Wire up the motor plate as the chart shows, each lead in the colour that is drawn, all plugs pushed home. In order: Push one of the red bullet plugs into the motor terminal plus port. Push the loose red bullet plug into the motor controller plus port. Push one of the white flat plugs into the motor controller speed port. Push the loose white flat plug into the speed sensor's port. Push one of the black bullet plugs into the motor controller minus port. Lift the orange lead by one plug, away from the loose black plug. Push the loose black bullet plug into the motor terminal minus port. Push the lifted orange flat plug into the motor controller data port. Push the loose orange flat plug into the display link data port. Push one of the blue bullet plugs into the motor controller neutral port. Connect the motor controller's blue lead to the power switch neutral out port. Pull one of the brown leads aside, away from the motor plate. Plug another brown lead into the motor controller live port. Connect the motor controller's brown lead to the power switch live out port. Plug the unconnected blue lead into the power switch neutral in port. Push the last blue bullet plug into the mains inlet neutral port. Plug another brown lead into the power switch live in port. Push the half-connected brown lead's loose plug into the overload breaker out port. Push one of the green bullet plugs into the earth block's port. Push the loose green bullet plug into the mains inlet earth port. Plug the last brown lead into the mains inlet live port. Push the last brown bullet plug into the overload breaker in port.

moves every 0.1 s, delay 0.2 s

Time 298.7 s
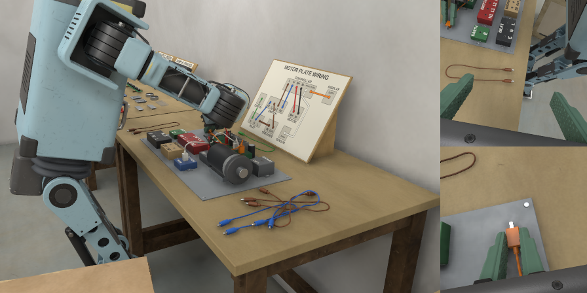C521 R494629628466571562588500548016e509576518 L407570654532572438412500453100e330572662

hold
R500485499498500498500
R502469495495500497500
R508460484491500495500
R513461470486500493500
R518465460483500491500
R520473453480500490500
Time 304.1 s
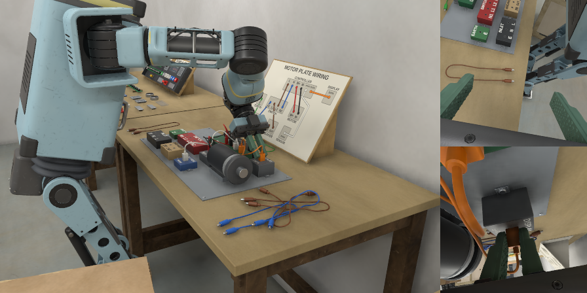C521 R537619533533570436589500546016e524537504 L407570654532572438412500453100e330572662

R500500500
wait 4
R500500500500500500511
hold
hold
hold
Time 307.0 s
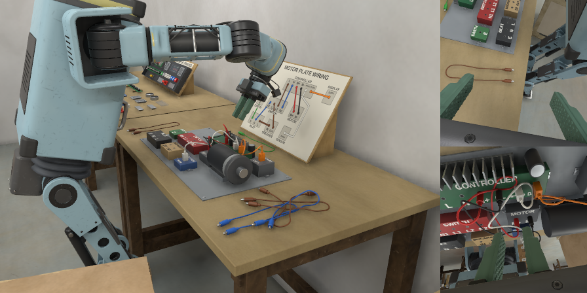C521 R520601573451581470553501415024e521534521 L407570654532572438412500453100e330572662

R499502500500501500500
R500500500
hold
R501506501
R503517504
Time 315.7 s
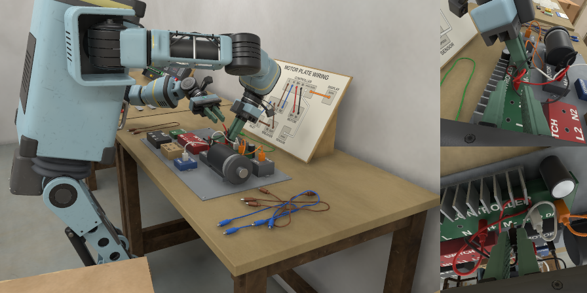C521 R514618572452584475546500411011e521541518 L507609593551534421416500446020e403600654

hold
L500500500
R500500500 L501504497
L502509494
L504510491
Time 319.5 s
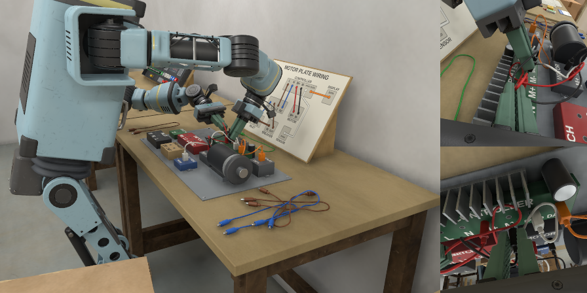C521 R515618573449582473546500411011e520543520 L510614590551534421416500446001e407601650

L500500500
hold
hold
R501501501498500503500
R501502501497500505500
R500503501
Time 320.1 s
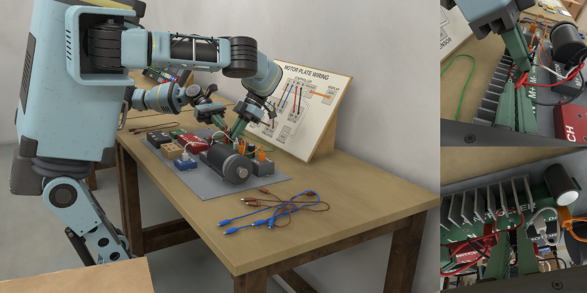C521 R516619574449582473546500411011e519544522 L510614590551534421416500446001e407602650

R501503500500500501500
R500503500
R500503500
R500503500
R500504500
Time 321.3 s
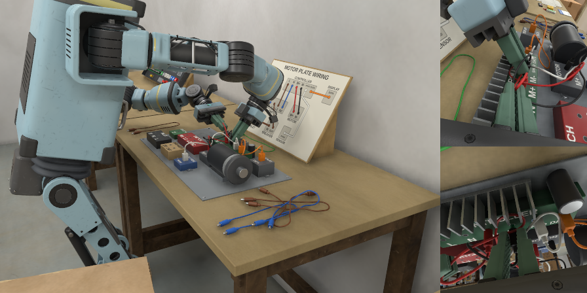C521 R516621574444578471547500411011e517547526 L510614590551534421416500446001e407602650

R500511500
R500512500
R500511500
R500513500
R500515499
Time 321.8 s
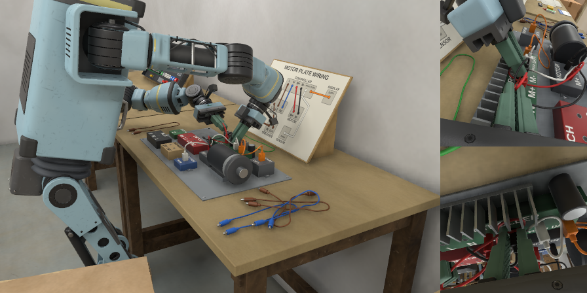C521 R516622574444577471547500411011e517549527 L510614590551534421416500446001e407601650

R501501500500500500500 L501501501
R500499500500500499500
hold
L500498500
hold
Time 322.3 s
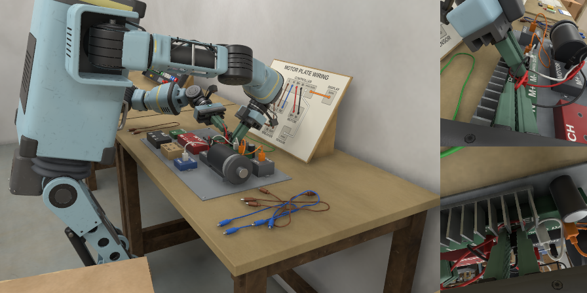C521 R516623574443577470547500412011e517549527 L510615590551534421416500446001e406602650

R501499500500500500500
R500499500500500499510
R500499500500500499509
hold
hold
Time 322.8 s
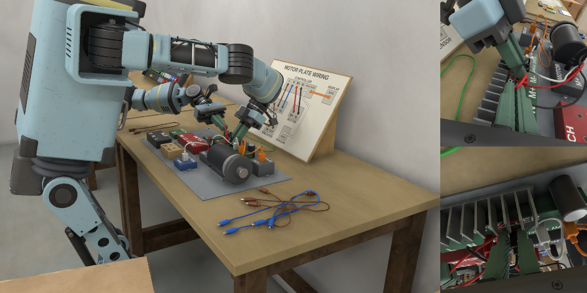C521 R516623574445578471547500412019e517549527 L510614590551534421416500446001e407602650

R500500500
R503494501
R506487503501500499500
R509483502502500496500
R511483498503500494500
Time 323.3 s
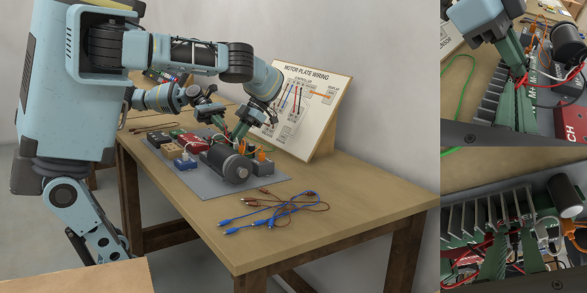C521 R517621575445578471547500412020e517548527 L510615590551534421416500446001e407602650

R511487490
R508492483501500499500
R505500484
R502506488
R500507494
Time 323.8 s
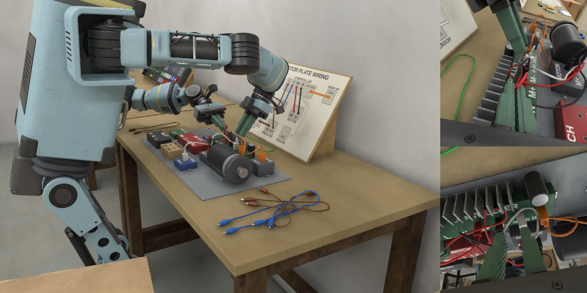C521 R522614570450582474547500412020e520541520 L510615590551534421416500446001e407602650

hold
R500500500
hold
R500501500
R498505499
R495509499500501500500
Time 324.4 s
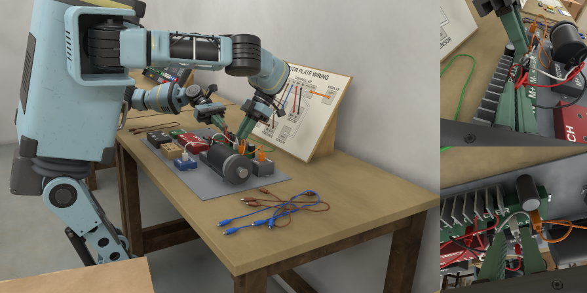C521 R523616568450582474547500412020e521542517 L510615590551534421416500446001e407602650

R494510498
R495509498
R496507498
R497505498
hold
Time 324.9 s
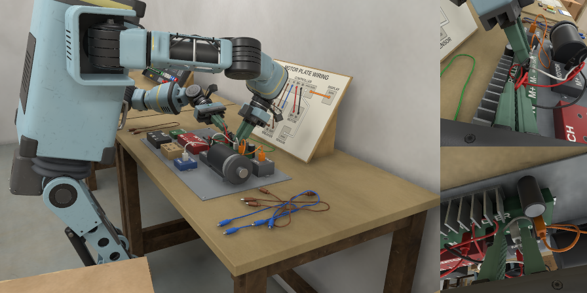C521 R520620567450582474546500411020e521544516 L510615590551534421416500446001e407602650

hold
R500500500500500500480
hold
hold
hold
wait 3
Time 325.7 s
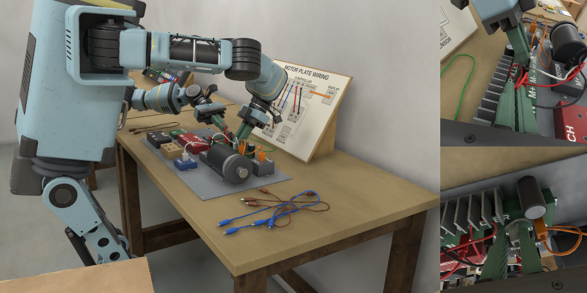C521 R520621567450582474546500411012e521544516 L510615590551534421416500446001e407602650

hold
R501501501499500502500
R501501501497500504500
R501503501498500504500
R500505500
R500507500500500500500
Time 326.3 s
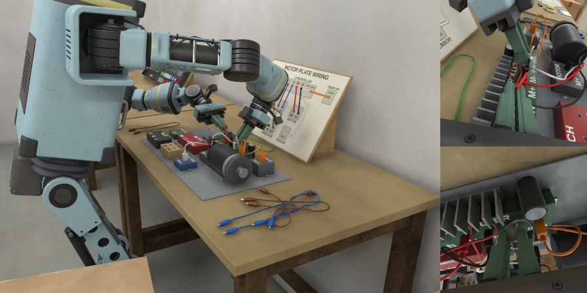C521 R520621567447580472546500411011e520546518 L510615590551534421416500446001e407602650

R500509500
R500510500
R501500500500500500500
R500500500
R500501500501500499500
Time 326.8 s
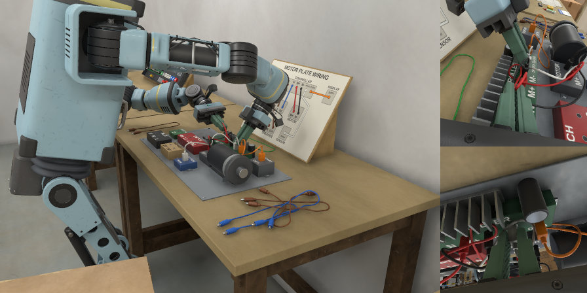C521 R520621567444578471546500411011e519547520 L510615590551534421416500446001e407601650

hold
hold
hold
R500501500500500499510 L500501500500500500511
R500501500500500499508
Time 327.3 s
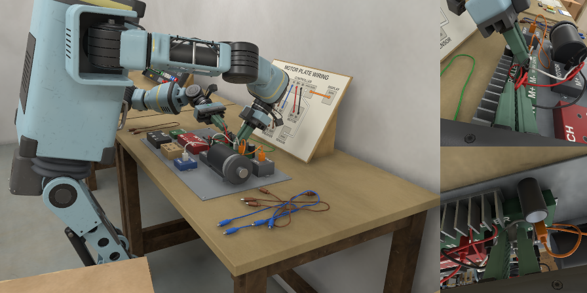C521 R520621567445578471546500411011e520547519 L510614590551534421416500446001e407602650

L500500500
hold
R501498501 L500498501
R504484502 L497489505
R508468504500500500514 L493478511500500500540
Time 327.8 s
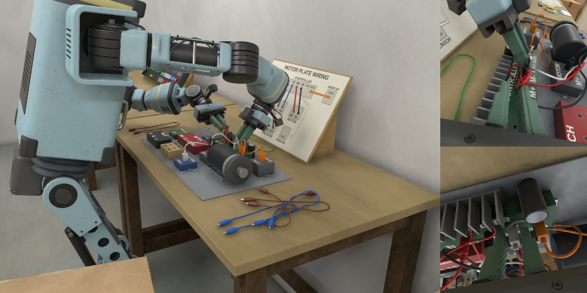C521 R520622567445579471546500411019e520547519 L510615590551534421416500446012e407602650

R512454505502498500500 L490467515500500500540
R514449501505495500500 L488460518499500500540
R513459482512488500500 L488455517496500497540
R510475462520480501500 L486455514492501495540
R508487452524476503500 L480459514489501493540
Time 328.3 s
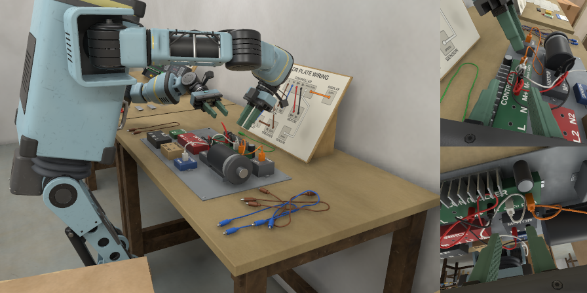C521 R525603568447580473549503413033e521537517 L506601597551534421416500446045e404598657

R506492452524475505500 L474463517488501492500
R504495455524476507500e495500444 L467470522488501493500
R503496455523476509500 L463475524488502493500
R503498453522475511500 L460480524489502493500
R503501451520473513500 L459485523490501494500
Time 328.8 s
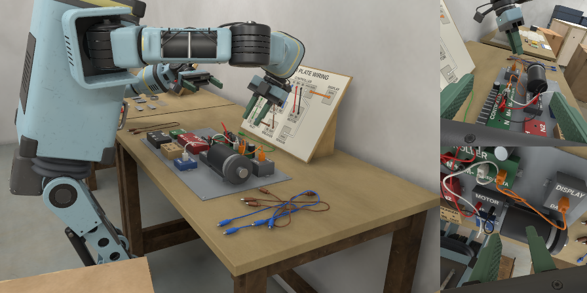C521 R529595545451586487578537450033e523532484 L493580606553512416415500447099e391597662

R503501449519472512500 L458488524493501496500
R503502447518472511500 L457491525496502498500
R503503445517471508500 L456494525499502499500
R502505444518470506500 L455496524503502501500
R502506446519471503500e483499469 L455497524507502504500
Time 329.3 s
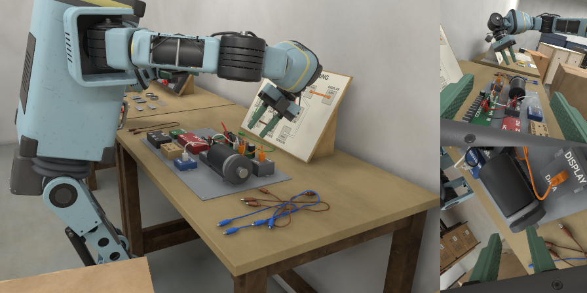C521 R531595517439578490578562510033e517536464 L471571620551496414414500449099e368595663

R502508448521472502500e481497469 L455498525510502506500
R502509451523473502500 L455500525513502508500e461466508
R501510453524473502500 L455501525516502510500e465467504
R501512455524474504500 L456502524519502511500e469471500
R501514456524475507500 L456502525520502511500
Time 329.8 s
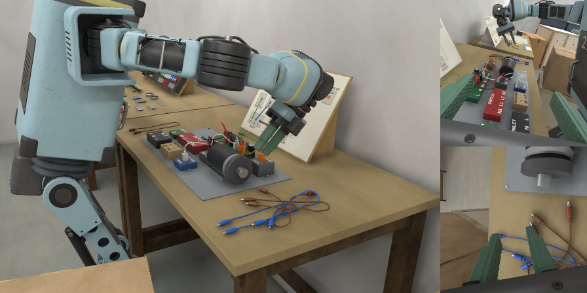C521 R532599488441579487552550569033e507537447 L446570634549513414413500451099e345580667

R501520458523476509500 L456503525520502511500
R500525460522476510500 L456503525520501512500
R498533468519477511500 L458503524519501511500
R496540478516480510500 L462502522516501509500
R495539489509488506500 L470502518512501507500
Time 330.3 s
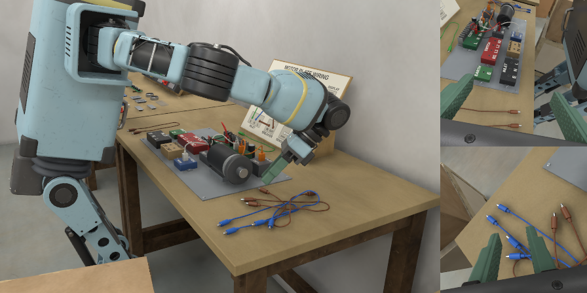C521 R533608464435575494508515599033e502540441 L422571647541552425412500452099e331569665

R494532496503496502500 L477502514509501505500e493494496
R496518499500499500500 L486501508e494493498
R498506500
L500500501500500501500
hold
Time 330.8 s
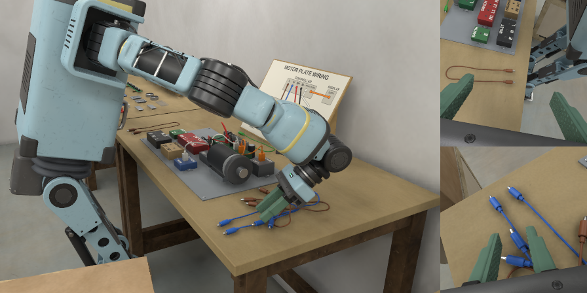C521 R530626458428569491488500599033e505548447 L407572655533570437411500454099e326567661

hold
hold
R500502501500500501500
R500503502500499503500
R499504502500499504494
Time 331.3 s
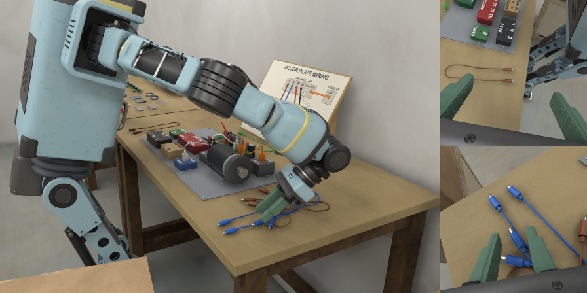C521 R530626458429570491488500599033e505548447 L407572655533571437411499454099e326566662

R499505501
R499506501499500502500
R499505501
R499505500
R500506500
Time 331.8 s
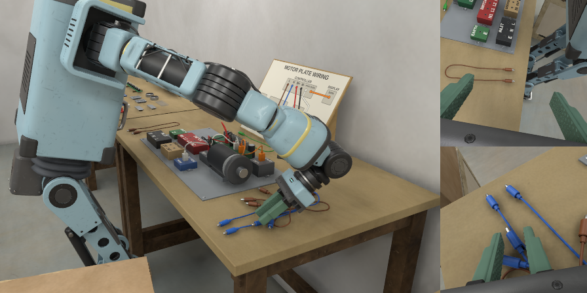C521 R530629459425566490487500599027e507551450 L407572655533571437411499454099e326566662

R500506500
R500505500
R500505500
R500500500
hold
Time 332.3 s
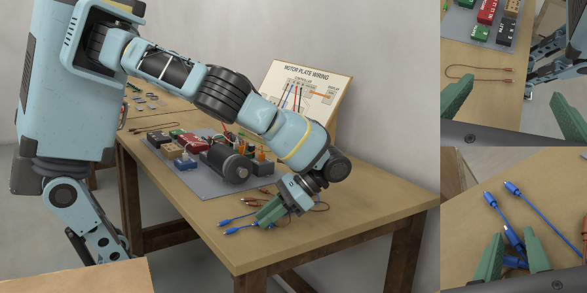C521 R530631459425565490487500599027e508552452 L407572655533571437411500454099e326566662

hold
R500500500500500500500
hold
hold
R500500500500500500473
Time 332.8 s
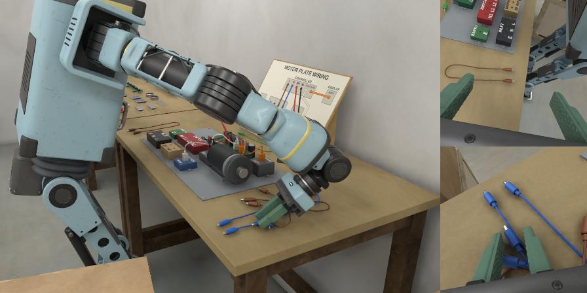C521 R530631459425565490487500599027e508552452 L407572655533571437411499454099e326566662

hold
hold
hold
hold
hold
